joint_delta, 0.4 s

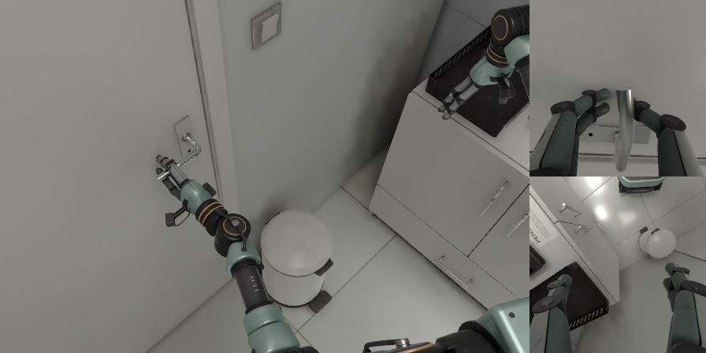R joints 54 0 56 0 -110 -90, 657 -237 1042, 0 0 -100, 0 100 0, 126, tips 0 -75 146, 12 74 147, -12 74 147. L joints 13 18 71 -86 -24 -75, 684 492 1012, 88 48 0, -1 1 100, 20, tips 0 19 145, 12 -19 146, -12 -19 146. Torso joints 812. Camera 35 414 1931, 52 -12 -84, -24 -97 -1

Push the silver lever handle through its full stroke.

R502500497500502500500 L515484445395497696491t500498501i500508500m500508500
